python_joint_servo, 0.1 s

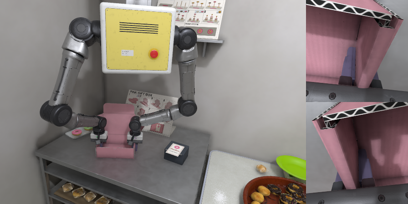R joints 5 16 -81 85 8 -70 87, 139 -16 26, 0 1 -100, 15 99 1, 9. L joints -21 21 -31 94 7 -65 25, 173 201 25, 0 0 -100, 15 99 0, 9. Torso joints 695. Base. Camera -911 87 722, 92 -18 -34, -17 -98 5
right.servo_j([0.082, 0.278, -1.408, 1.491, 0.134, -1.227, 1.522])
right.gripper.move(0.009)
left.servo_j([-0.371, 0.371, -0.540, 1.643, 0.116, -1.137, 0.433])
left.gripper.move(0.009)
torso.move(0.695)
base.move(0.000, 0.000, 0.000)

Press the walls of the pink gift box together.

right.servo_j([0.098, 0.316, -1.367, 1.501, 0.171, -1.210, 1.517])
right.gripper.move(0.006)
left.servo_j([-0.282, 0.328, -0.570, 1.593, 0.121, -1.179, 0.391])
left.gripper.move(0.007)
